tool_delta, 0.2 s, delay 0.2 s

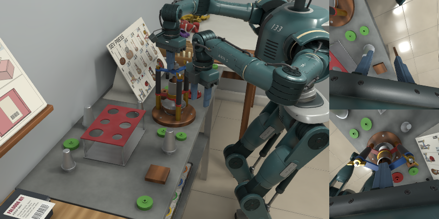R 27 589 1276, 0 100 -1, -78 1 62, 0. L 125 606 1045, 0 100 0, 62 0 -79, 50. Base. Camera 828, 0 53 85, 100 -1 0

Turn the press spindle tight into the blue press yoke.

R468517500500499498500 L501500500 B500500500
